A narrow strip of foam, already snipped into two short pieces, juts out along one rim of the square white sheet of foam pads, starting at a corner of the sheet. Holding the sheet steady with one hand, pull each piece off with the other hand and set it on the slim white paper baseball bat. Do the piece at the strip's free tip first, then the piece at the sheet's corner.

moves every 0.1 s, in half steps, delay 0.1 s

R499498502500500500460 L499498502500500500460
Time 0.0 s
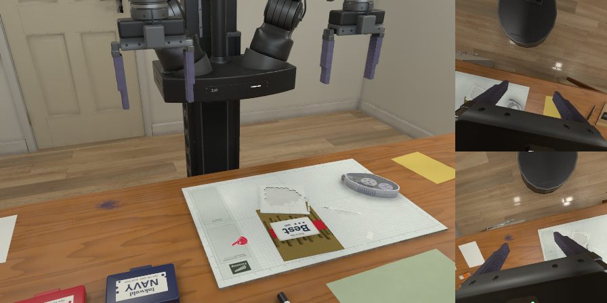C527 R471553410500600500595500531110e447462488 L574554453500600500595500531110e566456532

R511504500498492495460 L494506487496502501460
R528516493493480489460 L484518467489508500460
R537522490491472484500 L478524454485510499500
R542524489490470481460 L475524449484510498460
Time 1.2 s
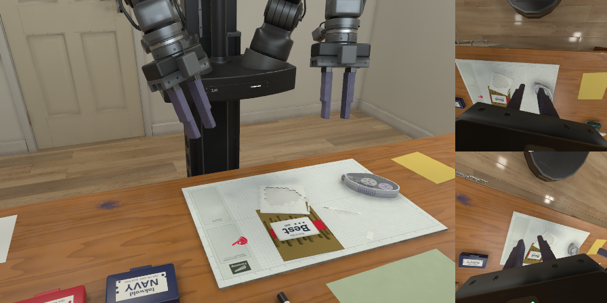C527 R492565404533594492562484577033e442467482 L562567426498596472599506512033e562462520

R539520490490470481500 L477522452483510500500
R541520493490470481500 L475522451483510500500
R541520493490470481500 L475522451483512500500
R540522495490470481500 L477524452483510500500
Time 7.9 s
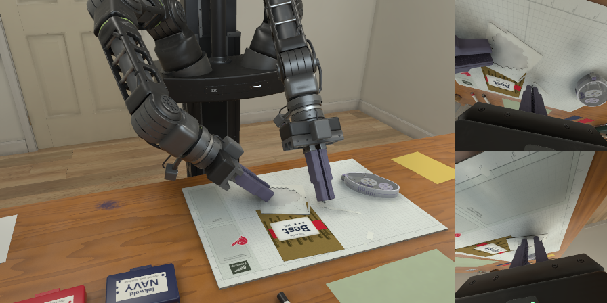C527 R524596398573566517478500598016e442513455 L551594388520579443593503536003e529490496

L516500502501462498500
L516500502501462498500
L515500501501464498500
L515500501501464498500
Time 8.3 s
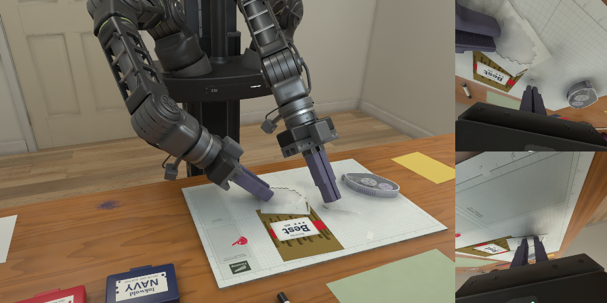C527 R524596398573566517478500598016e442513455 L554594387537579451579501561002e517501496

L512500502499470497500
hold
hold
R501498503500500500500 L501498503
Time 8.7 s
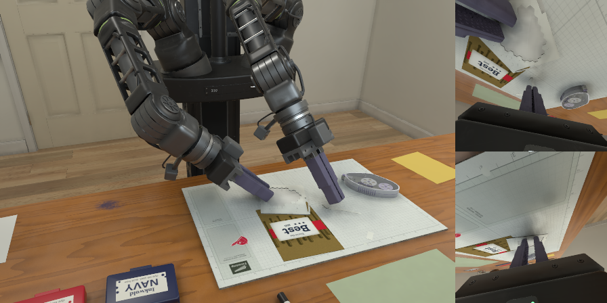C527 R524596398573566517478500598016e442513455 L556594387545579458568500574002e514510494

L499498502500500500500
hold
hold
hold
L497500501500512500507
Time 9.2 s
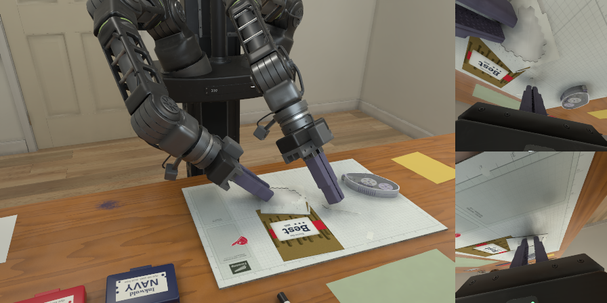C527 R524596398573566517478500598016e442513455 L556594387545579458568500574002e514510494

L494502500500526500500
L491504501500530500500
L490504503500530500500
L490504503500528500500
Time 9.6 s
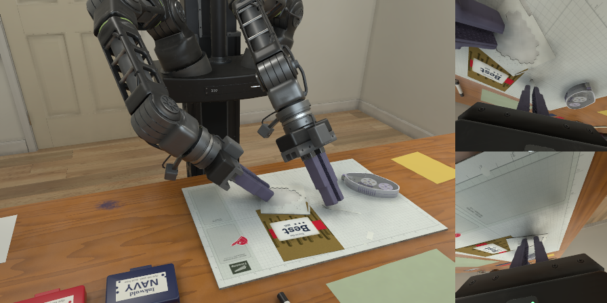C527 R524596398573566517478500598016e442513455 L554595387539579452578500562008e515505495

L491502501499526502500
L495500502499516502500
L499498502500506500500
hold
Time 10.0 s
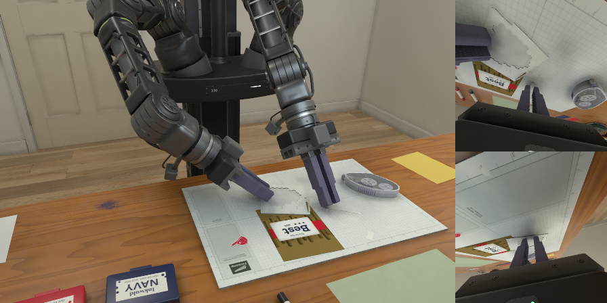C527 R524596398573566517478500598016e442513455 L553595387529579445588500547008e520498496

hold
L501502504
L499504504
L499504502
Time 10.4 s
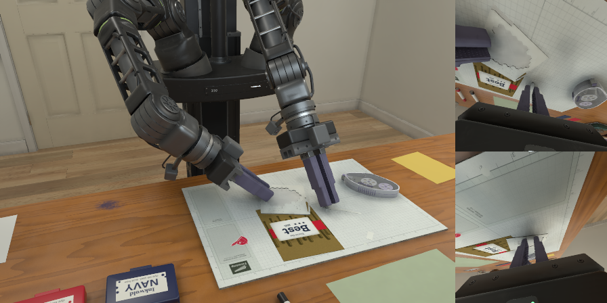C527 R524596398573566517478500598016e442513455 L552596387529579445588500547008e520498496

L499504502
hold
L501504503
hold
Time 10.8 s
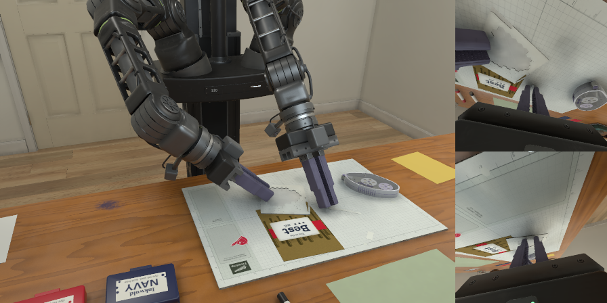C527 R524596398573566517478500598016e442513455 L552597387529578445588500547008e519499495

hold
L501502503
L501500503500500500497
L501498503
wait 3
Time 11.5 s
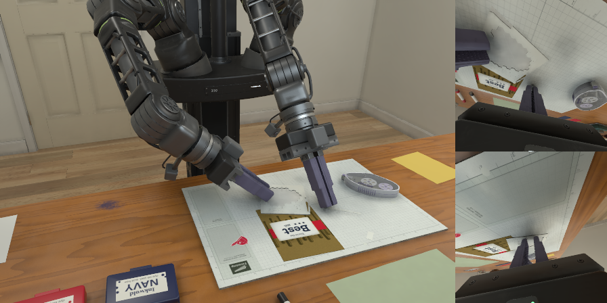C527 R524596398573566517478500598016e442513455 L552597387529578445588500547003e519499496

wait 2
L501494503499500502496
L501490503499498502500
L508492501500486500500
L513494500500474500500
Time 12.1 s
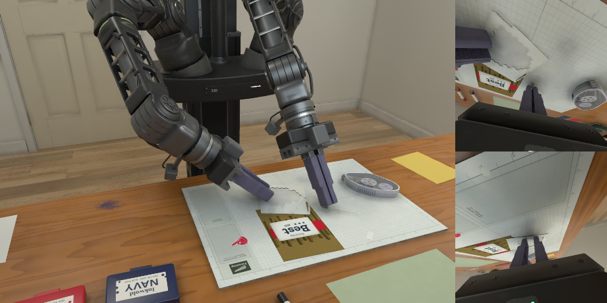C527 R524596398573566517478500598016e442513455 L552596387530579446587501549002e519498496

L513496500500470500500
L512496502500470500500
L512496502500470500500
L512494502500470500500
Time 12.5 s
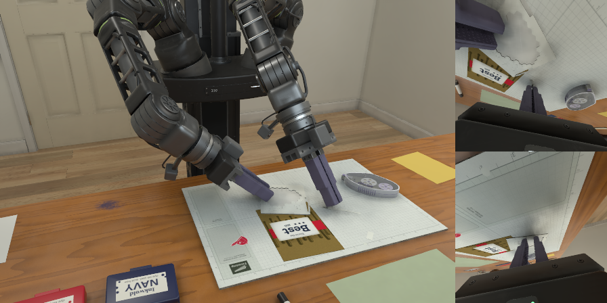C527 R524596398573566517478500598016e442513455 L555595387541579454574501567002e515506495

L514496503500470500500
L512496502500472500500
L506496502500482500500
L504498501
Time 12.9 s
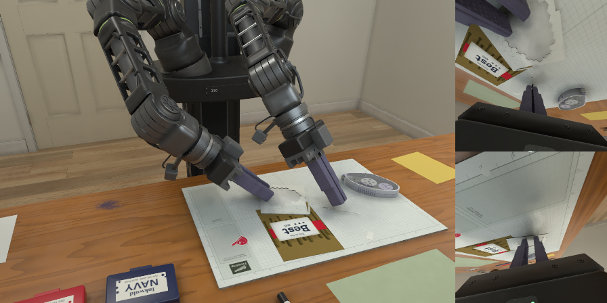C527 R524596398573566517478500598016e442513455 L557594387550579464558500581002e516515492

hold
hold
hold
L501504503
L499508502
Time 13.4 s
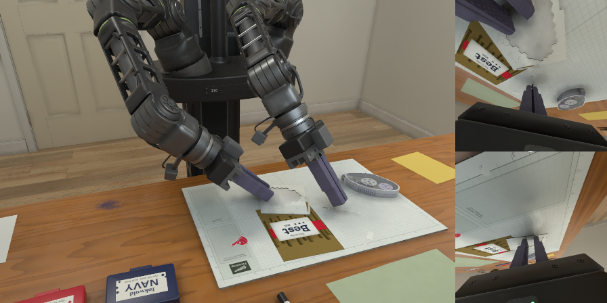C527 R524596398573566517478500598016e442513455 L557595387550579465557500582002e517516492

L499510502
L501508503
L501504503
L501502503
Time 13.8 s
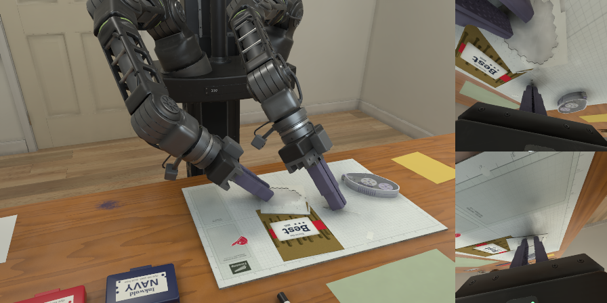C527 R524596398573566517478500598016e442513455 L557597387550579465557500582002e517517491

hold
hold
L501502503500500500500
L501500503500500500510
hold
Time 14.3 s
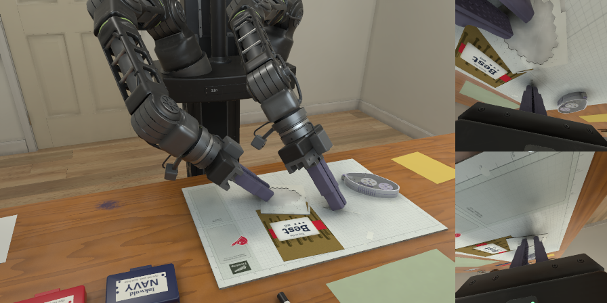C527 R524596398573566517478500598016e442513455 L557597387550579465557500582002e517518491

hold
hold
hold
hold
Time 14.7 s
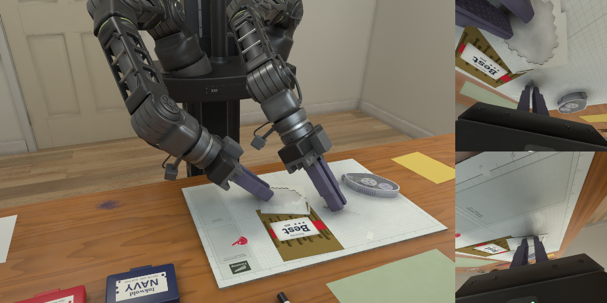C527 R524596398573566517478500598016e442513455 L557597386550579465557500582012e517518491

L501496503
L501490503
L499486502500502500500
L498484499500516500500
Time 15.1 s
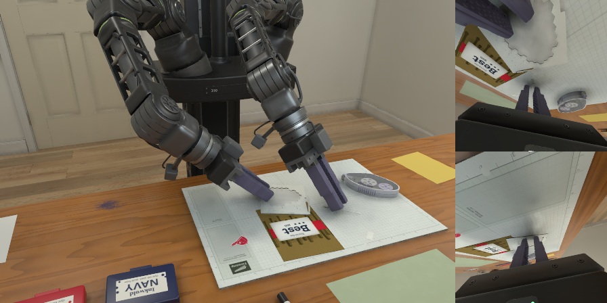C527 R524596398573566517478500598016e442513455 L557596387550579465557500582012e517517491

L497484497497530501500
L494488500497536501500
L489494500499536502500
L485496499499536502500
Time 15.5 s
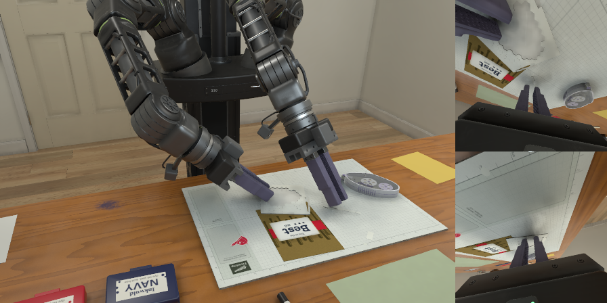C527 R524596398573566517478500598016e442513455 L556594386541579454574501567012e516508494

L485498499499536502500
L485500499499538502500
L485498499499538502500
L485498501499536502500
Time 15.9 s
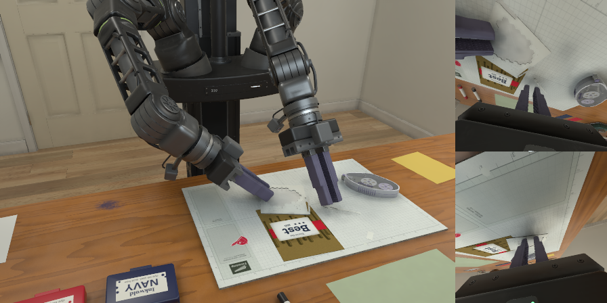C527 R524596398573566517478500598016e442513455 L553594385527579445588502547012e522497495

L482500502499536502500
L482500502499536502500
L483498500499536502500
L483498500499538504500
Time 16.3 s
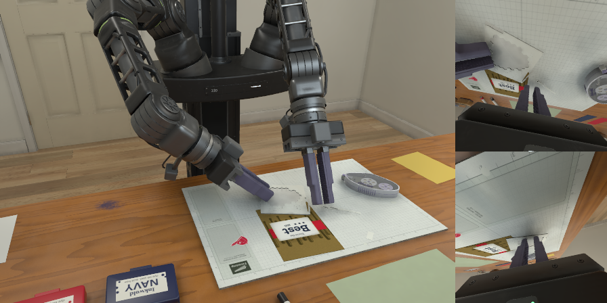C527 R524596398573566517478500598016e442513455 L548594385508579439598503517012e536490494

L484500503501538504500
L484498503499538502500
L484498503499534502500
L490504503499520502500
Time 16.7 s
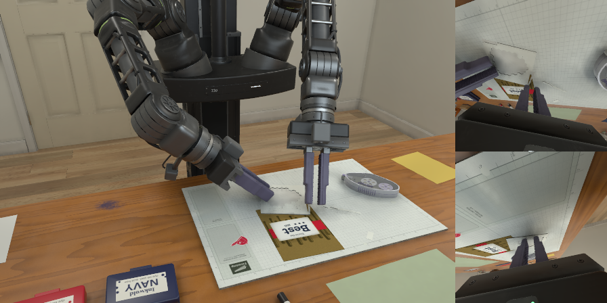C527 R524596398573566517478500598016e442513455 L544594385490579439599504489012e555488494

L499510504499508502500
L499512504
L501510503
L499508502
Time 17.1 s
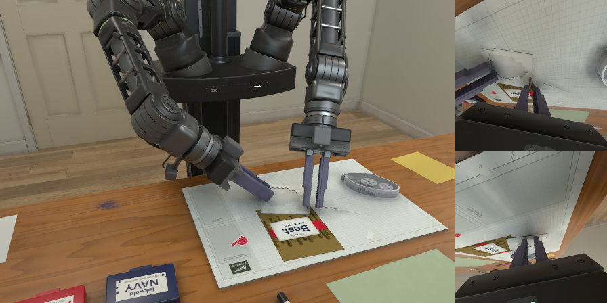C527 R524596398573566517478500598016e442513455 L544596385485578440598505482012e562491493

L499506502
hold
hold
L501504503502500501497
L504504501
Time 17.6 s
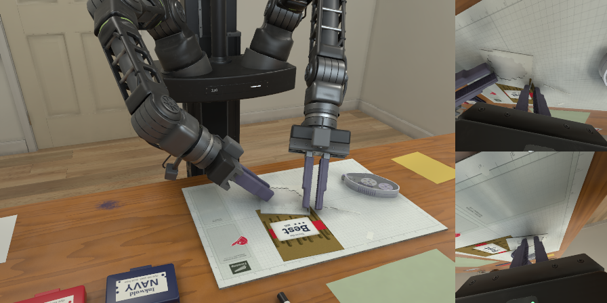C527 R524596398573566517478500598016e442513455 L543597385485578439598505482012e562492493

hold
L506504502
L505504504501498498497
hold
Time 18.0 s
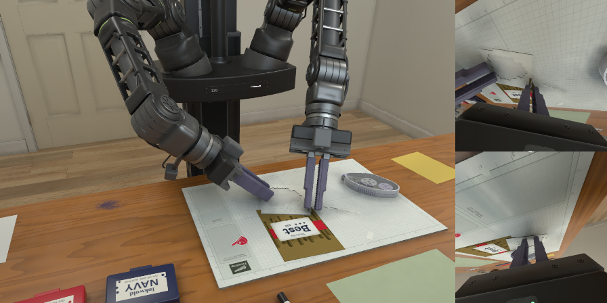C527 R524596398573566517478500598016e442513455 L544597385485578440598505482008e563492493

L502504505500500500505
hold
L501502503
hold
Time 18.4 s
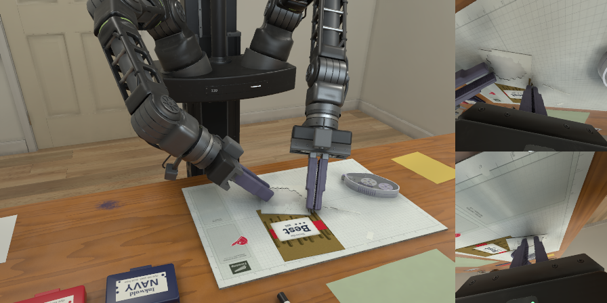C527 R524596398573566517478500598016e442513455 L544597385485578439598505482003e563492493

L501502503
hold
hold
L501502503500500500497
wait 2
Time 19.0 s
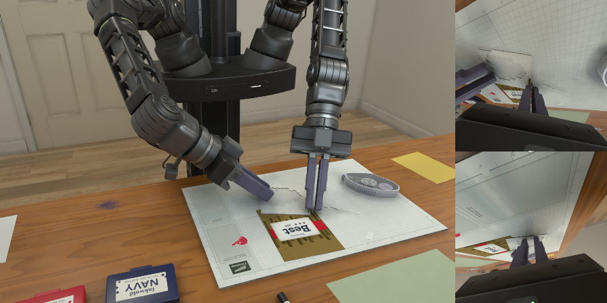C527 R524596398573566517478500598016e442513455 L544597385485578439598505482006e563492493

L503500503
L505496504
L506492502
L508488501503490499500
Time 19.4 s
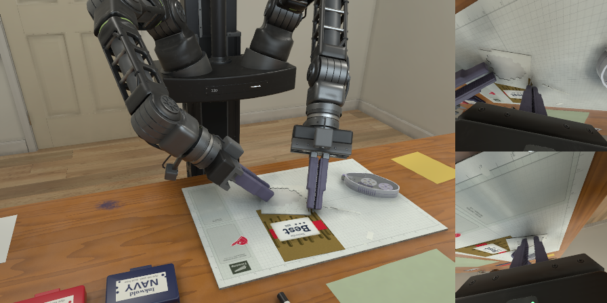C527 R524596398573566517478500598016e442513455 L545597385485578440598505482002e563492493

L513486500503476499504
L515484501501466498500
L517488500501462498500
L519492500499462497497
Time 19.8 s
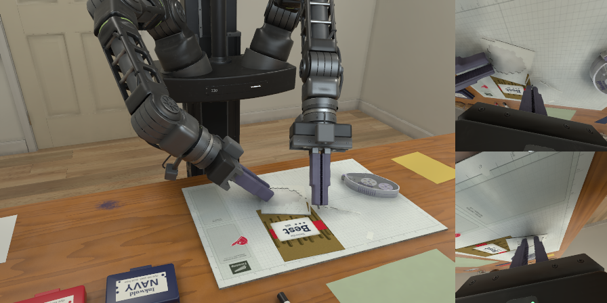C527 R524596398573566517478500598016e442513455 L547594385497579439600504501003e553489494

L519496500499462497500
L521498501501462498500
L521498501501462498509
L520500503501464498500
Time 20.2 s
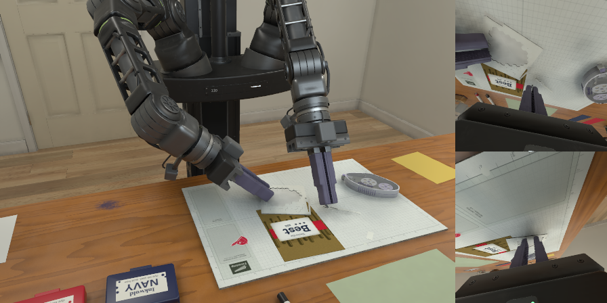C527 R524596398573566517478500598016e442513455 L551594384513579441596504526003e535491494

L520500503501464496490
L520500505501462496506
L513500505499472497500
L508500503498488499500
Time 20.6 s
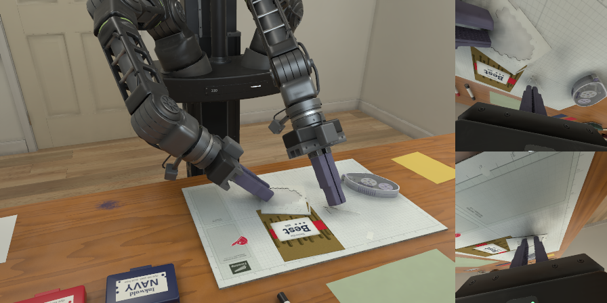C527 R524596398573566517478500598016e442513455 L555594385532579448584502554000e521500494

hold
hold
hold
L496502499500514500507
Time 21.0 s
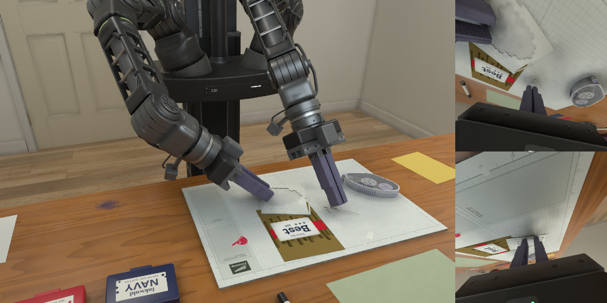C527 R524596398573566517478500598016e442513455 L556594385534579449582502557002e520502494

L491504495501528498500
L491504495501532498500
L491504497501532498500
L492500497498520499500
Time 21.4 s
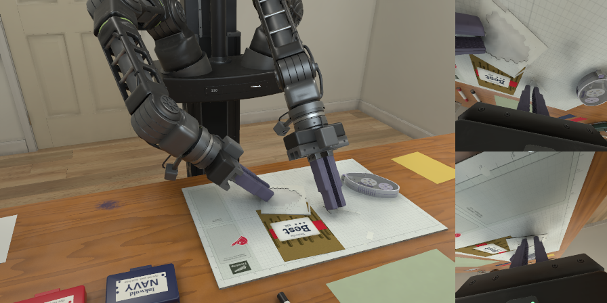C527 R524596398573566517478500598016e442513455 L554595383524579444592500540008e525498494

hold
L499498502500500500500
hold
hold
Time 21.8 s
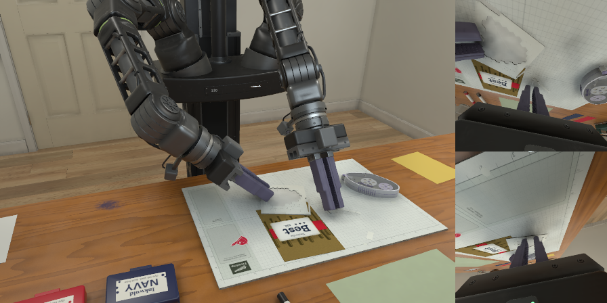C527 R524596398573566517478500598016e442513455 L553595383521579442594500534008e528496493

L501502504
L501506504
L501508504
L501506503
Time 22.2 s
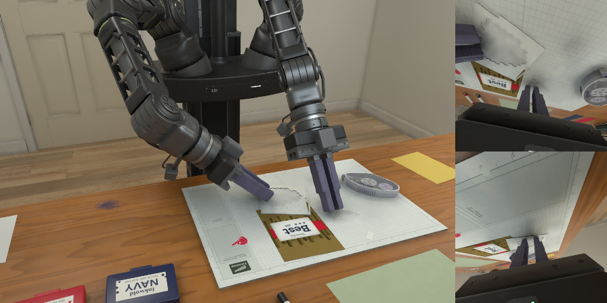C527 R524596398573566517478500598016e442513455 L553596383521579442594500534008e528496493

L501504503
L501502503
hold
hold
L501500503
L501498503500500500497
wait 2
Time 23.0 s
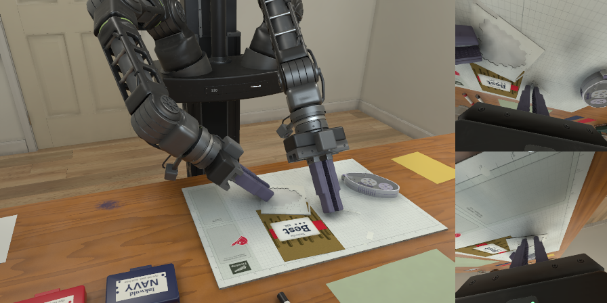C527 R524596398573566517478500598016e442513455 L553597383521579442594500535008e528497493

hold
hold
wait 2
L501492503
L501488503500498500500
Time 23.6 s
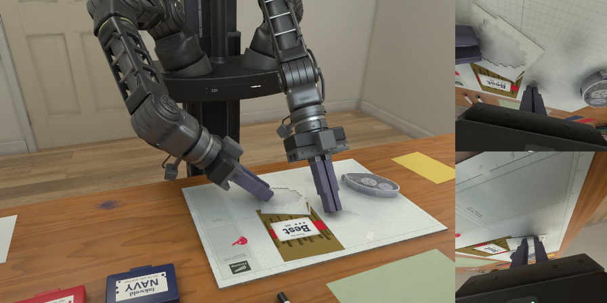C527 R524596398573566517478500598016e442513455 L553597383521579442594500535002e528497493

L508490503500486500500
L513496505500474500500
L516496503500470500500
L518496504500468500500
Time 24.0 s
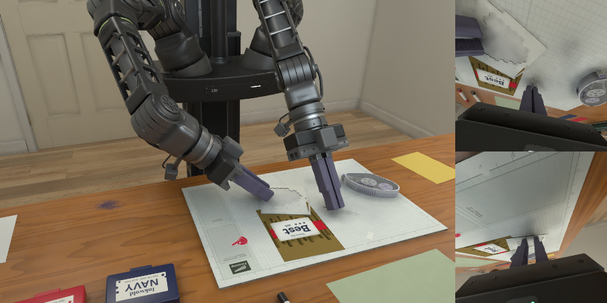C527 R524596398573566517478500598016e442513455 L554596384525579444591500541002e524499494

L515496505500468500500
L515496505500468500500
L515496505498468499500
L515496505498468499500
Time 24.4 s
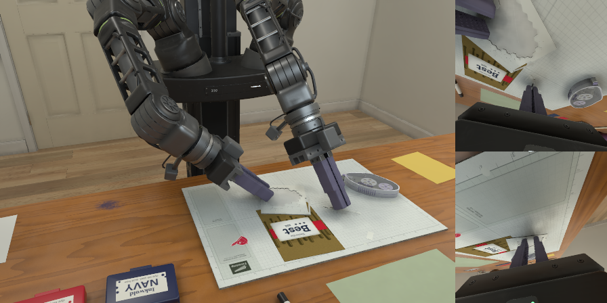C527 R524596398573566517478500598016e442513455 L558595384539579453576500564002e518507493

L515496505500470500500
L514496507500472500500
L509498505500482500500
L503498503
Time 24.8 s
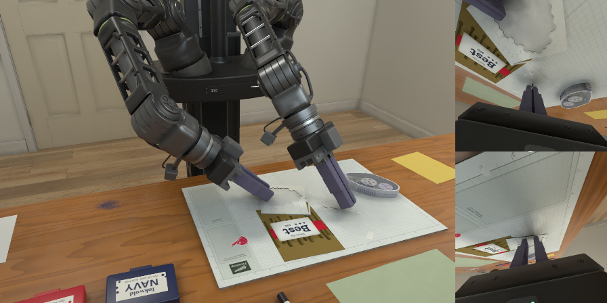C527 R524596398573566517478500598016e442513455 L561595385549579463559500581002e519516491

hold
hold
L501502504
L500506506
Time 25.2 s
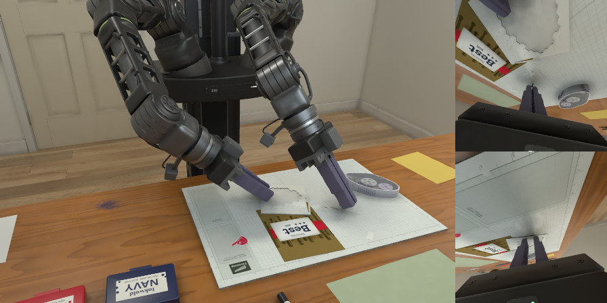C527 R524596398573566517478500598016e442513455 L561595385550579465557500582002e520517490

L500508506
L501506503
L499504502
L501504503
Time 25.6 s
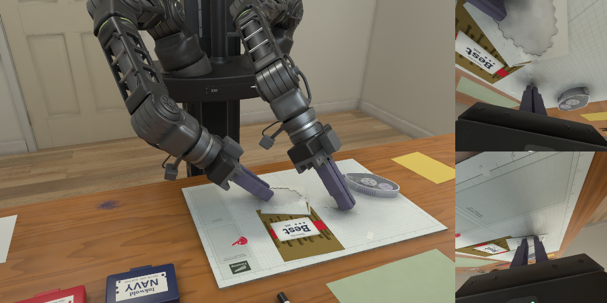C527 R524596398573566517478500598016e442513455 L561596386550579465557500582002e519517491

L501502503
hold
hold
L501500503
L501500503500500500510
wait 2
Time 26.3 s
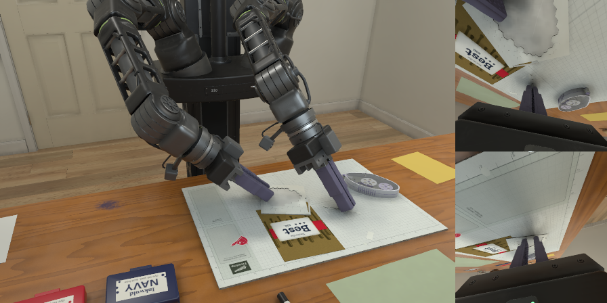C527 R524596398573566517478500598016e442513455 L561597386551579465557500582003e519518490

hold
hold
hold
R501496503 L501494503
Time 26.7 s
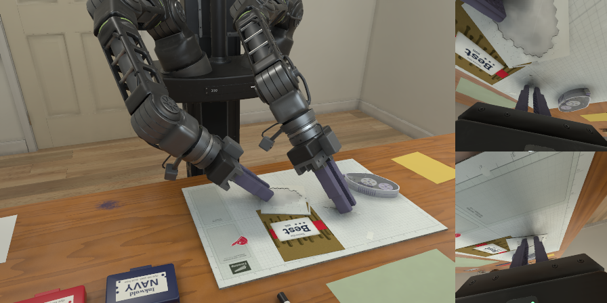C527 R524596398573566517478500598016e442513455 L561597386550579465557500582013e519518490

R498482506 L502480507
R493464508500500500520 L504464512500500500520
R485452512 L508452520
R480448516 L514448526
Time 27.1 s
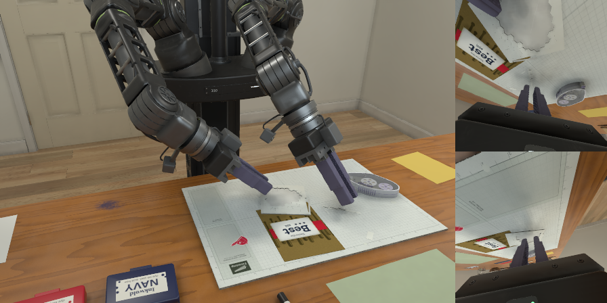C527 R522591399573566517478500598016e441510456 L562592387550579465557500582013e518514491

R474444519 L518444534
R470440519 L521442537
R465436522 L522438540
R467440522 L521442537
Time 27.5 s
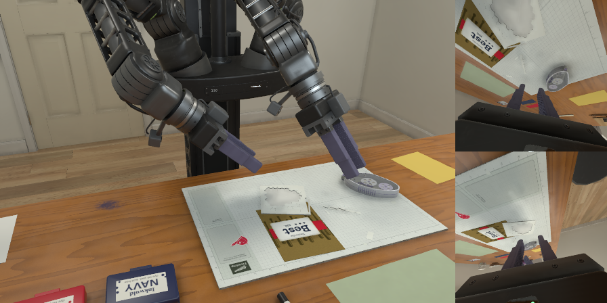C527 R516579402573566516478500598036e435499460 L566580394550579464558500582033e515501497

R478462515 L514464526
hold
hold
hold
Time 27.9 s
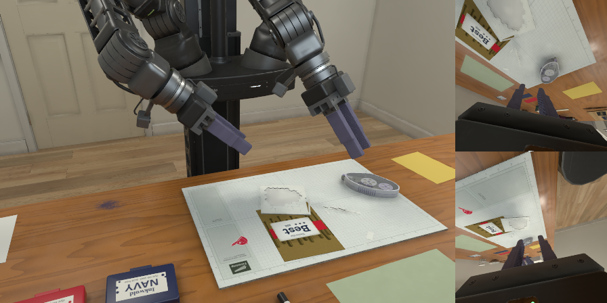C527 R512573404573566517478500598036e432493464 L568574398550579465557500582033e514494501

hold
hold
hold
hold
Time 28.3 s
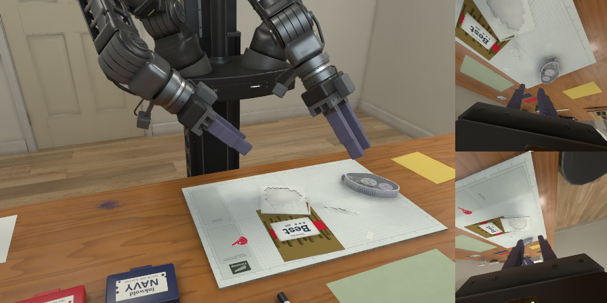C527 R512573404573566517478500598036e432493464 L568574398550579465557500582033e514494501

hold
hold
hold
hold
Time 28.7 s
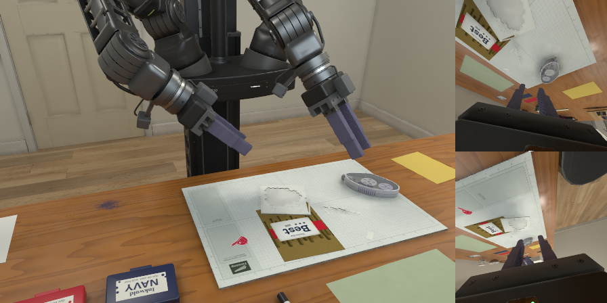C527 R512573404573566517478499598036e432493464 L568574398550579465557500582033e514494501

done
